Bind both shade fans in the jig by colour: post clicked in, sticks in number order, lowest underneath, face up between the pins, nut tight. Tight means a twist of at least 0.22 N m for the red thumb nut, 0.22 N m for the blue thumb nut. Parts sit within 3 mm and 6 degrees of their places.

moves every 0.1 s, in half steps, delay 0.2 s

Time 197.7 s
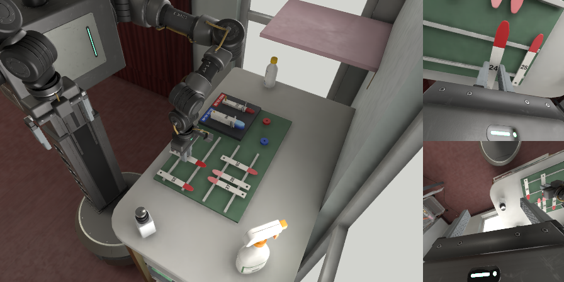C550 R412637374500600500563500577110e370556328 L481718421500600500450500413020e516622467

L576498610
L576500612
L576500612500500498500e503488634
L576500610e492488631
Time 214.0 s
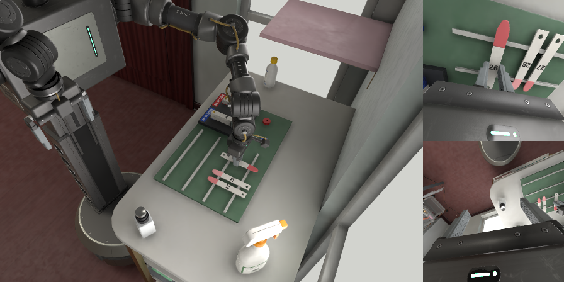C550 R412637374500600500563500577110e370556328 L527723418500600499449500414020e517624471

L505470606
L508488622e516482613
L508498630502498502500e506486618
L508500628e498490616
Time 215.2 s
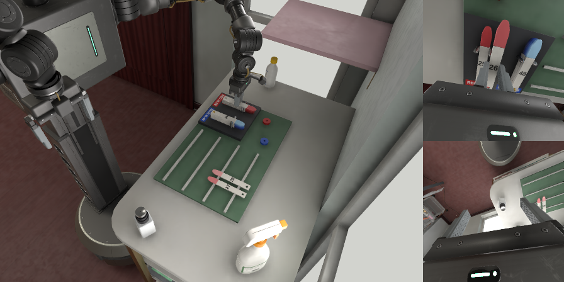C550 R412637375500600500563500577110e370556328 L531716490500600500450500413020e512617539

L500512508
hold
hold
hold
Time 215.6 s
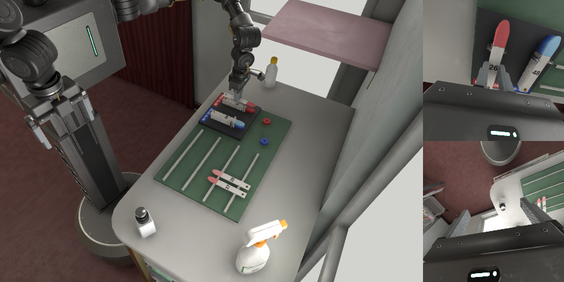C550 R412637374500600500563500577110e370556328 L531718493500600500451500413020e511618542

hold
L500502500
L500508500
L500514500
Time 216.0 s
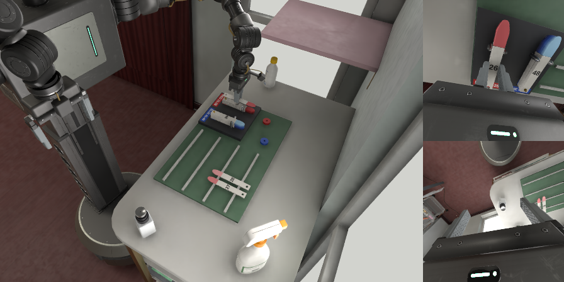C550 R412637374500600500563500577110e370556328 L531718493500600500451500413020e511618542

L500518500
L500516500
L500514498
L498512500
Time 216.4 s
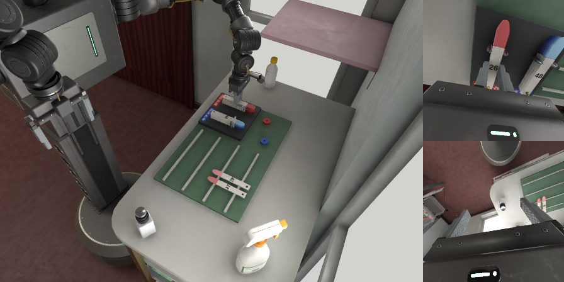C550 R412637374500600500563500577110e370556328 L531722494500600500451500413020e512619541

L498510500
hold
hold
L500500500
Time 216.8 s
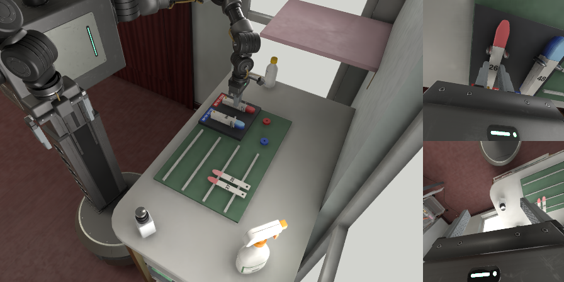C550 R412637374500600500563500577110e370556328 L531724493500600500451500413020e512620540

hold
L500500500500500500510
L500500500500500500506
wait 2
L500496500
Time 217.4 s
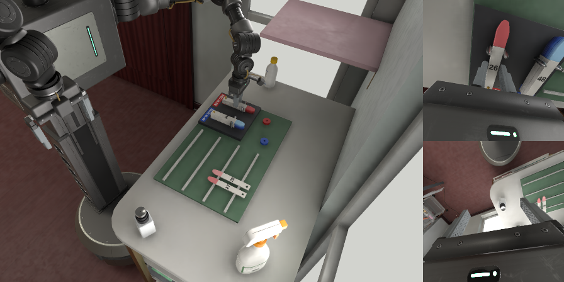C550 R412637374500600500563500577110e370556328 L531724493500600500451500413026e512620540

L500486500e502490498
L500474498e500482502
L498468490
L495470478
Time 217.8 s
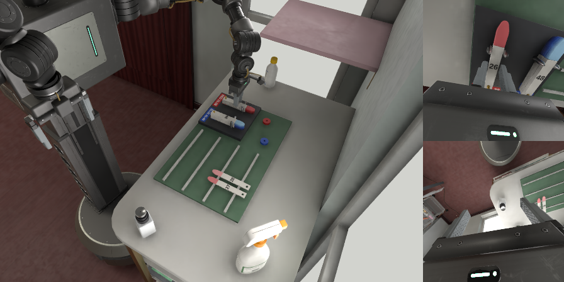C550 R412637374500600500563500577110e370556328 L531721493500600500451500413026e512618540

L494480452
L490494422
L485500393
L482500373
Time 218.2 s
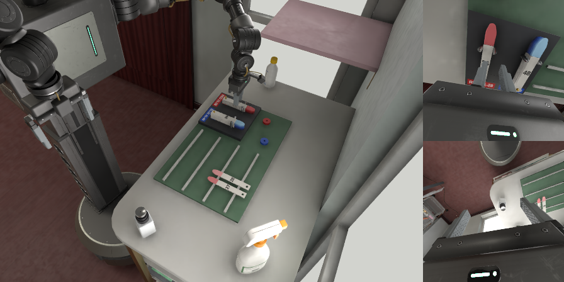C550 R412637375500600500563500577110e371556328 L529717484500600500451500413026e515617534

L481500365
L481500365e522502371
L479500367e512498371
L479498367
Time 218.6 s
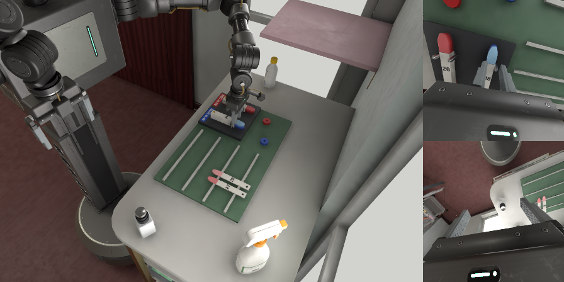C550 R412637374500600500563500577110e371555328 L526717456500600500451500413026e521618508

L479500369
L481500367
L481498367
L479500367
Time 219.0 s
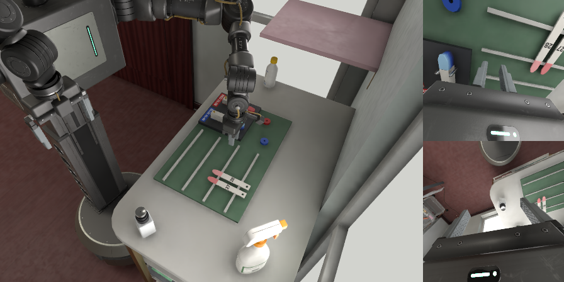C550 R412637374500600500563500577110e371556328 L522717427500600500451500413026e520620480

L482504377500500500500
L482510385
L488528411
L491546438
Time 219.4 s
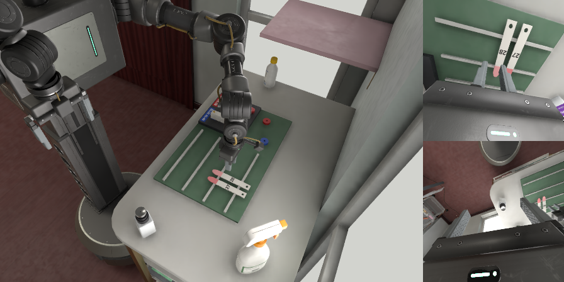C550 R412637374500600500563500577110e371556328 L518718400500600501451500413026e510623454

L496546468
L500534490
L504518500
L502506502
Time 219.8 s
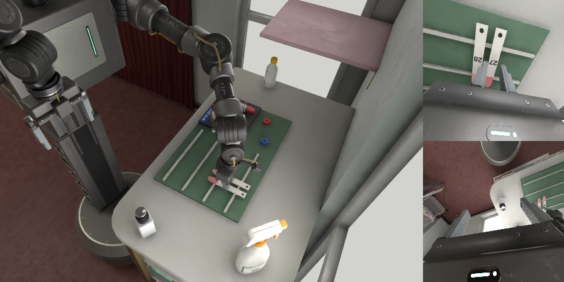C550 R412637374500600500563500577110e370556328 L517727391500600500451500413026e503629443

hold
hold
L500508500
L500514500
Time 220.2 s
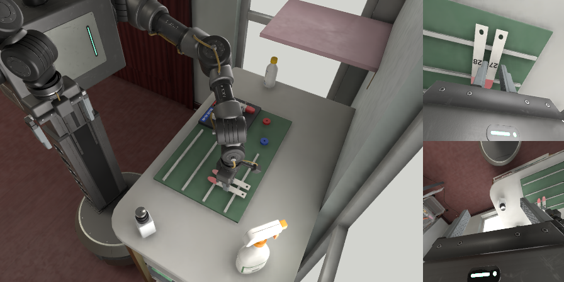C550 R412637374500600500563500577110e370556328 L517727391500600500451500413026e503630443

L498516500
L500512500
hold
hold
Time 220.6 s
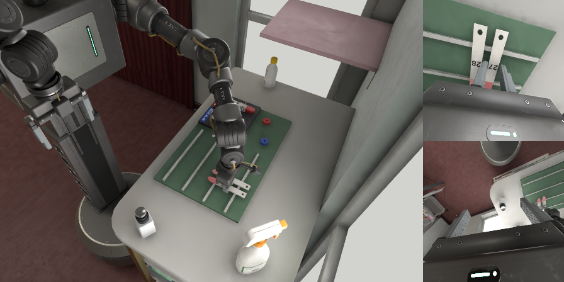C550 R412637374500600500563500577110e370556328 L517730391500600500450500413026e502632443

hold
L500500502500500500495
hold
L500500500500500500495
L500500500500500500495
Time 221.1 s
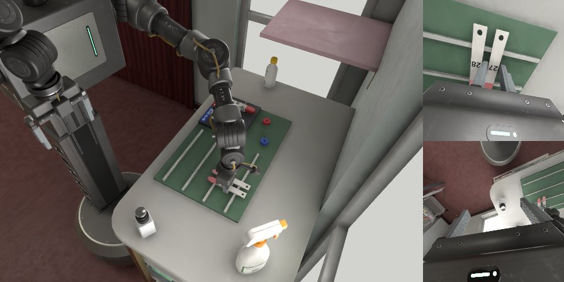C550 R412637374500600500563500577110e370556328 L517731391500600500450500413021e502632443

hold
L498500500500500500495
L498494500
L500482500500500500504
L502464508500490500500
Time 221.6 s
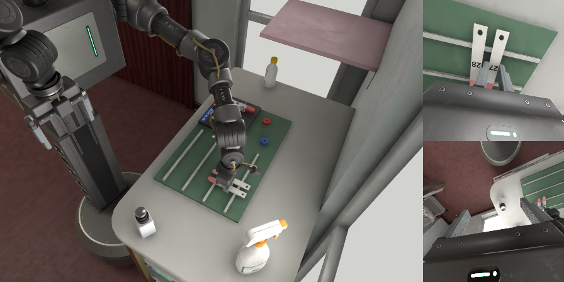C550 R412637374500600500563500577110e370556328 L517731391500600500450500413020e502632443

L503444522500470500500
L506440548500446502500e543462564
L512450578500422502500e552468586
L515470601500406500500e553478603
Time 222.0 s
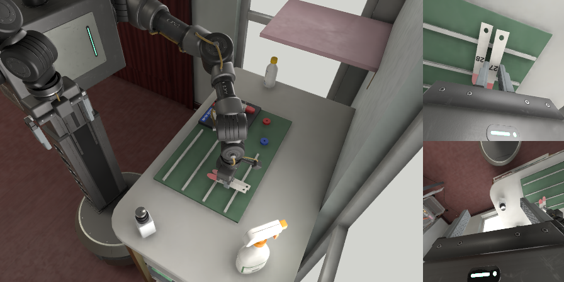C550 R412637374500600500563500577110e371556328 L517722394501600500464500407020e508626451

L518488617500398500500e548492620
L518498625500398502500e540504622
L518500627500398502500e530496625
L516500627500398502500e520496625
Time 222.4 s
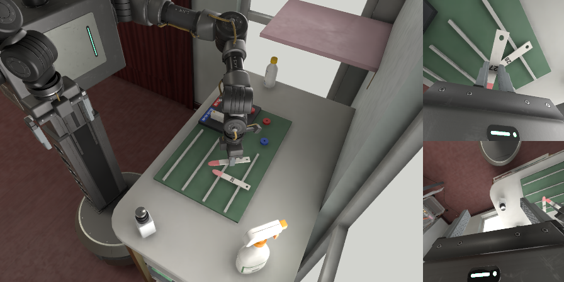C550 R412637374500600500563500577110e370556328 L520716416501600500533499406020e519623475

L516498625500398502500e510502626
L516502627502398502500e502504622
L518500627500398500500
L518500627500398500500
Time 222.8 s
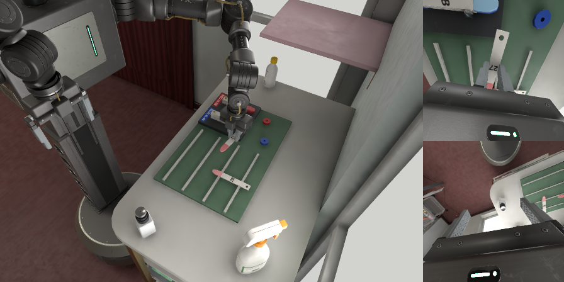C550 R412637374500600500563500577110e371556328 L524716444500600499589500454020e521623502

L516500627500398502500
L516500623500398502500
L516500619502398500500
L515500603502406500500e466492584
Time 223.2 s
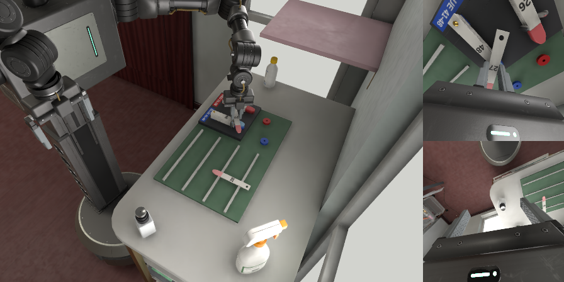C550 R412637374500600500563500577110e370556328 L528716471500600499596500528020e516624529

L510500580500416500500e471492564
L506504550500438500500e480494541
L503512526500466500500
L502510510502486500500
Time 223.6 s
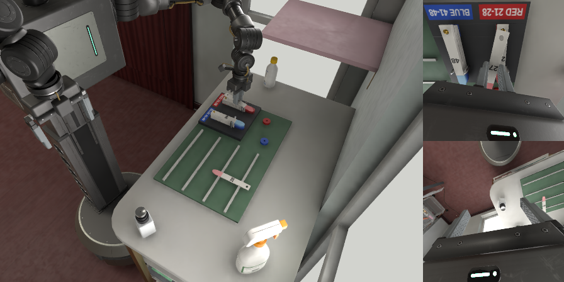C550 R412637375500600500563500577110e370556328 L530716491500600500558500581020e510623543

hold
L500502498500500500500
hold
hold
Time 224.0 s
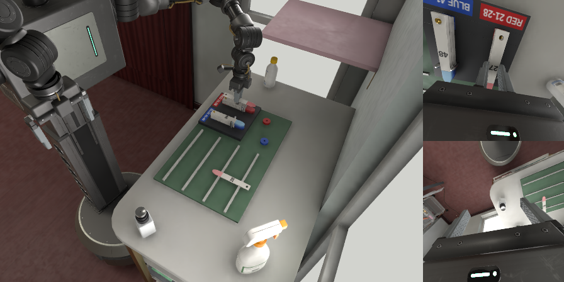C550 R412637374500600500563500577110e370556328 L531718494500600500549500587020e510623544

L500502500
L500508500
L500514498
L500516498
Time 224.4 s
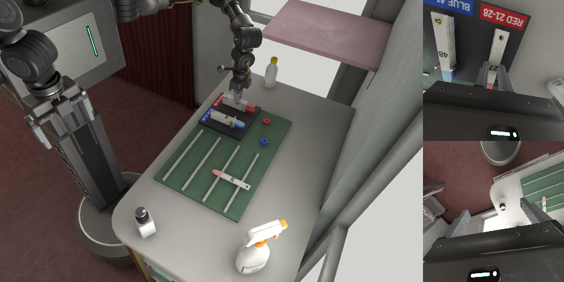C550 R412637374500600500563500577110e370556328 L531719494500600500549500587020e510623543

L500516500
L498514500
L498510500
hold
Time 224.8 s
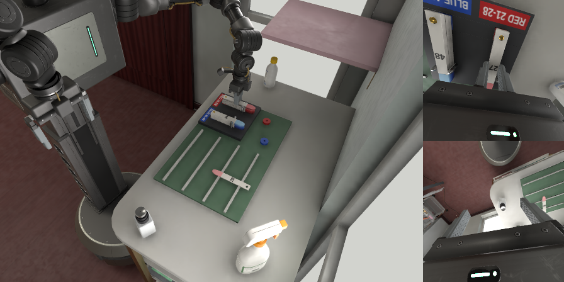C550 R412637374500600500563500577110e370556328 L531722493500600500550500587020e510625542

hold
hold
L500500500500500500510
L500500500500500500507
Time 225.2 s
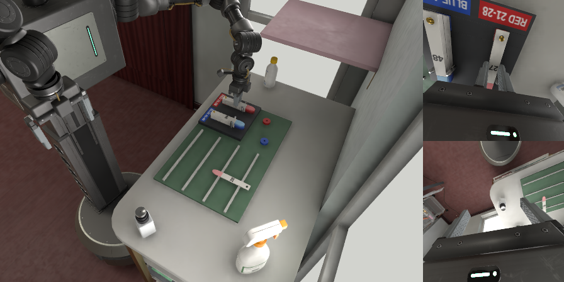C550 R412637374500600500563500577110e370556328 L531723493500600500550500587020e510625542

hold
hold
L500496500
L500486500
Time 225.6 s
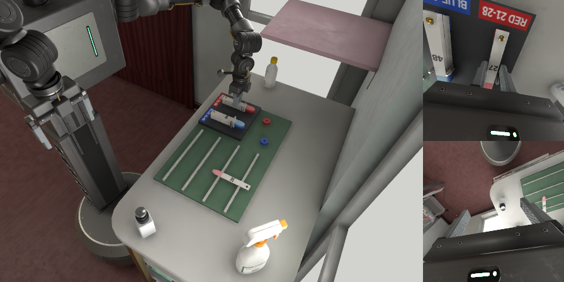C550 R412637374500600500563500577110e370556328 L531723493500600500550500587027e510625542

L500476498500502500500
L500474490500514500500
L497476476500532500500
L493486448500562500500
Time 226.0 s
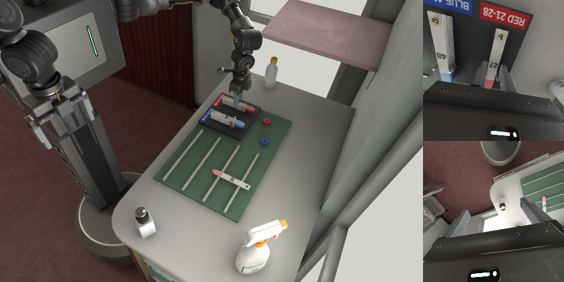C550 R412637374500600500563500577110e370556328 L531719493500600500553500585027e510624543

L492494424500588500500
L491500398500602500500e536500412
L488500382500606500500e537498394
L486500377500606500500e532498384
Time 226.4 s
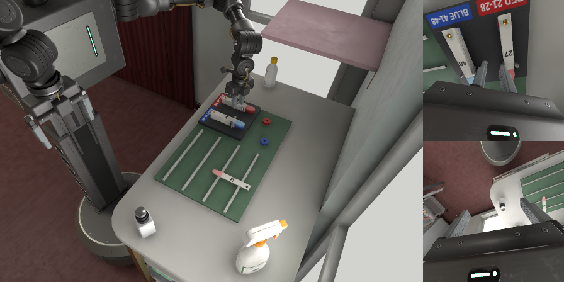C550 R412637375500600500563500577110e370556328 L529717478500600500591500541027e516624531

L486500377500606500500
L486498377500606500500
L486498379500606498500
L486500379498606498500
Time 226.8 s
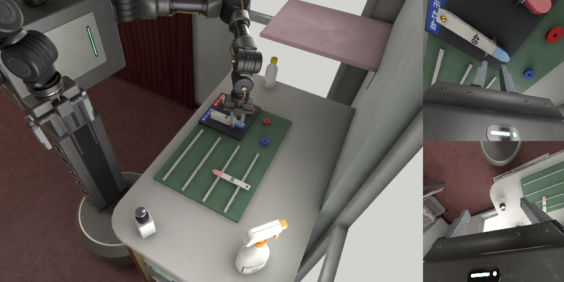C550 R412637374500600500563500577110e370556329 L526717451499600501593501464027e521624505

L486500379498606500500e492488380
L488500378500606500500e482484377
L488498378500606500500e472486377
L486504387500606500500e464490384
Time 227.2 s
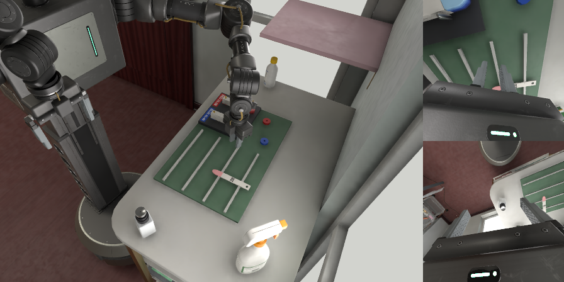C550 R412637374500600500563500577110e371555328 L524717425500600500540500408027e519622479

L487512397500604498500e458494388
L492530420498590498500e462508410
L493546444498570500500
L497546474500542500500
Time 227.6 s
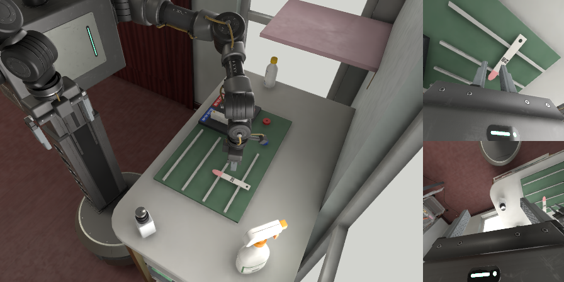C550 R412637374500600500563500577110e370556328 L521720403500600500468500405027e511621455

L502532492
L502518502
L500506502498500500500
hold
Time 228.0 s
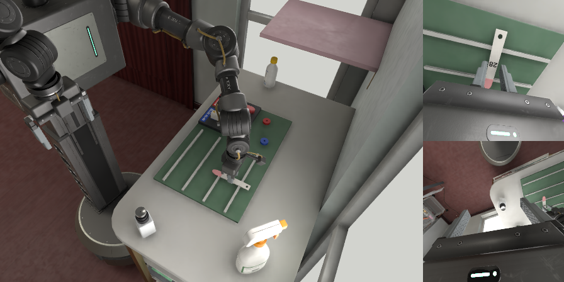C550 R412637374500600500563500577110e370556329 L521728399500600501451500413027e507626449

hold
L500506500
L500514500
L500516500
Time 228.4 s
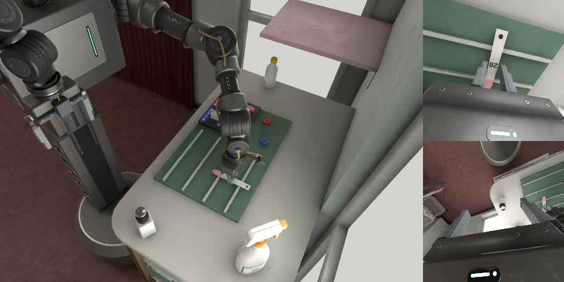C550 R412637374500600500563500577110e370556328 L521728399500600500450500413027e508626450

L500512502
L498508502
hold
hold
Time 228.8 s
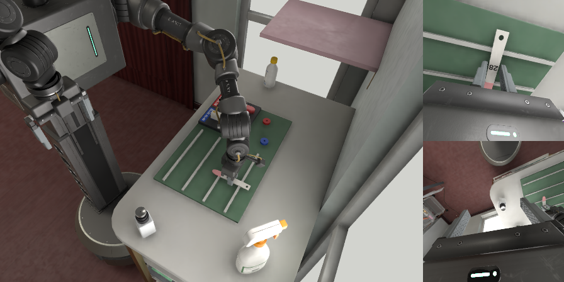C550 R412637374500600500563500577110e370556328 L521731399500600500450500413027e507628449

hold
L502498500500500500495
hold
L500500500500500500495
hold
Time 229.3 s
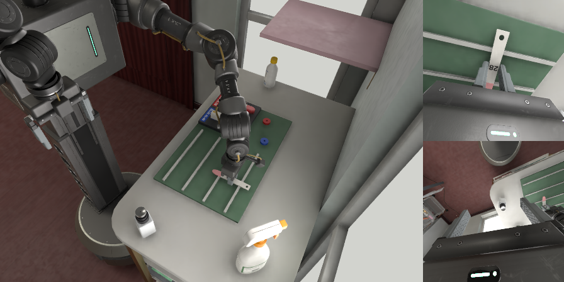C550 R412637374500600500563500577110e370556328 L521731399500600500450500413022e507628449

L498500500500500500495
hold
L500494500500500500495
L500484500
L502464510500488500500
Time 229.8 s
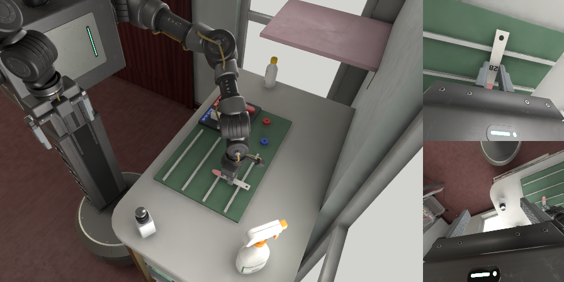C550 R412637374500600500563500577110e370556328 L521730399500600500450500413020e507628449

L503444524500468500500
L506438546500444500500
L506452572500420500500
L511470594500404500500
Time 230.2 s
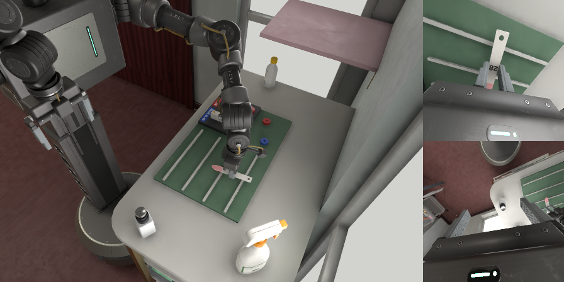C550 R412637374500600500563500577110e370556328 L522720404500600500471500404020e512622457

L513486607500400502500e535502610
L514496615500400502500e529504611
L512500618502398502500
L510500618502398502500
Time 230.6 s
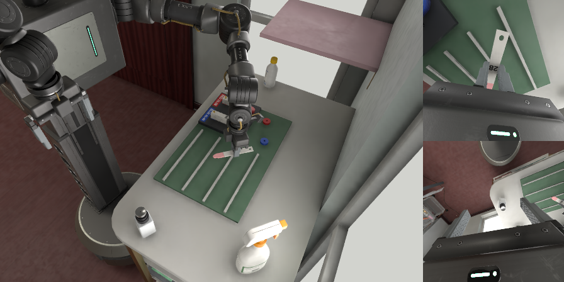C550 R412637374500600500563500577110e370556328 L524716426500600499542499409020e520621481

L512500616500398500500
L512502618500398500500
L512500616500400502500e489500611
L512500616500398502500e483494607
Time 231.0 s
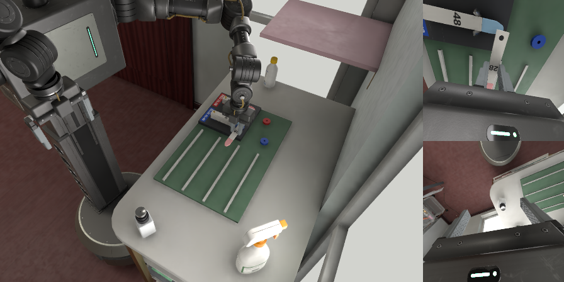C550 R412637374500600500563500577110e370556329 L527716451500600500593500464020e521624507

L512500616500398500500
L512500614500400500500
L511500610500400500500
L511500596500404500500
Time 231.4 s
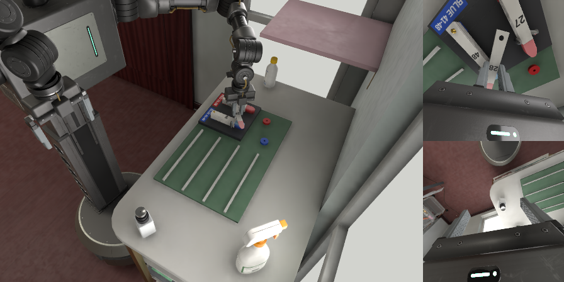C550 R412637374500600500563500577110e370556328 L529716476500600500593500537020e516623530

L508500574500414500500
L506504546500438500500
L503512522502466500500
L500512506502488500500
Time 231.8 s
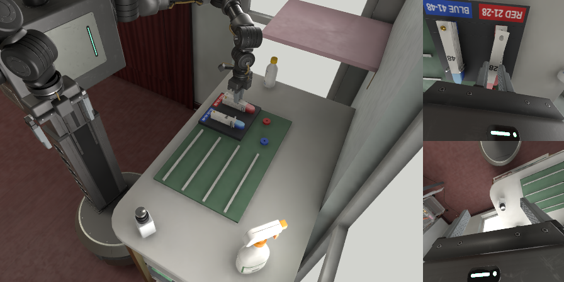C550 R412637375500600500563500577110e370556328 L531717493500600500554500584020e510623544

hold
hold
hold
L498504500
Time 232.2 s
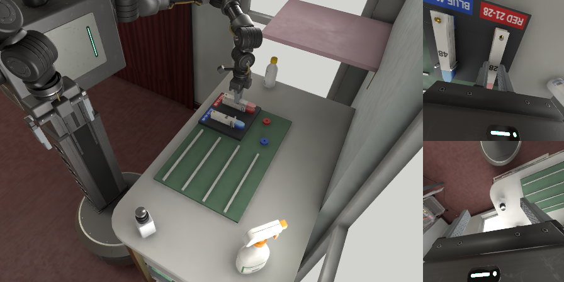C550 R412637374500600500563500577110e370556329 L531718493500600500550499587020e510624544

L500508500
L500512500
L500516498
L500514498
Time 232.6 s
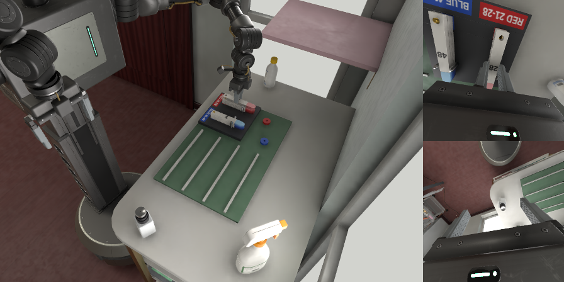C550 R412637374500600500563500577110e370556329 L531720493500600501550499587020e510625543

L500510500
L500506502498498500500
hold
L500502500500500500500
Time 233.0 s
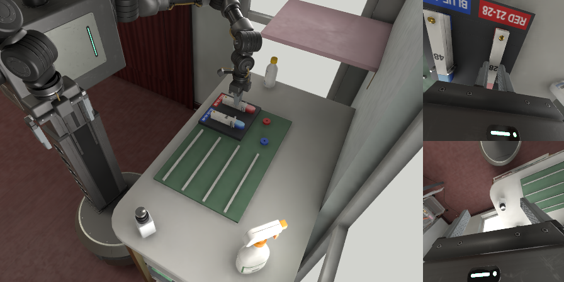C550 R412637374500600500563500577110e370556329 L531722493500600500550500587020e510626543

hold
L500502500500500500520
hold
hold
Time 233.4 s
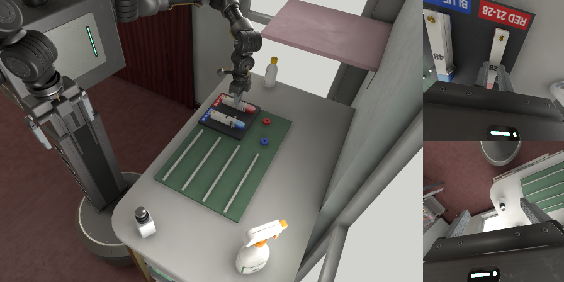C550 R412637374500600500563500577110e370556328 L531722493500600500549500587020e510626543

hold
hold
hold
L498496500
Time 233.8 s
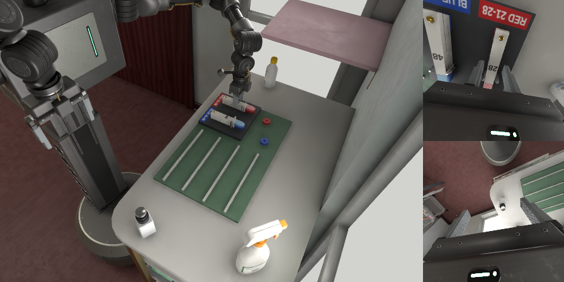C550 R412637374500600500563500577110e370556328 L531722493500600500549500587040e510626543

L498486500
L502476498
L515474489500492500500e506486492
L533480478500482500500e515490473
L560490459500472500500e527498445
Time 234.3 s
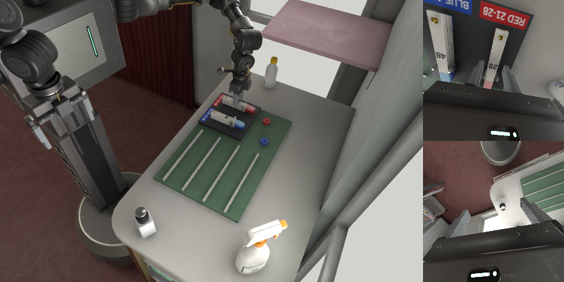C550 R412637374500600500563500577110e370556328 L531719493500600500549500587040e510624543

L583498444500466500500
L599502433500462500500
L599508433500460500500
L581524444500464500500
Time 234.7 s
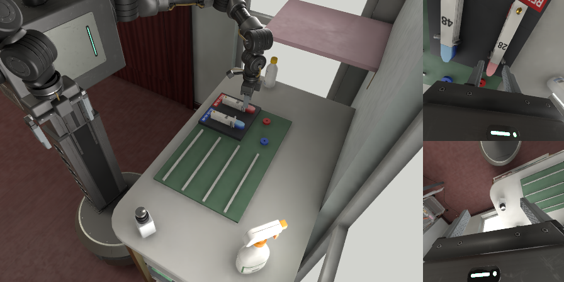C550 R412637374500600500563500577110e370556328 L546717484500600500529500596040e517625527

L556540463500472498500
L529542483502484498500
L512534493
L502520500
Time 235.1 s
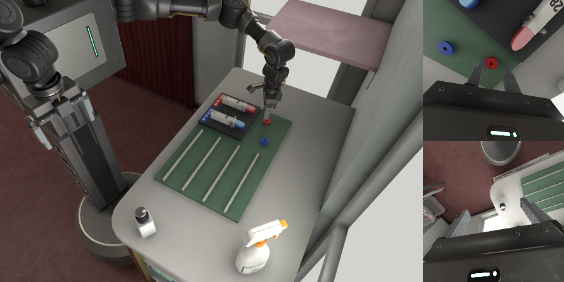C550 R412637374500600500563500577110e370556328 L561723473499600500505500600040e520630509

hold
hold
hold
L500512502
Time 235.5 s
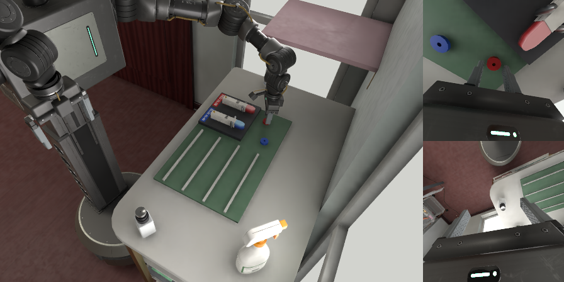C550 R412637374500600500563500577110e370556328 L562727473500600500504500600040e520632508

L500522504
L498526502
L500522500
hold
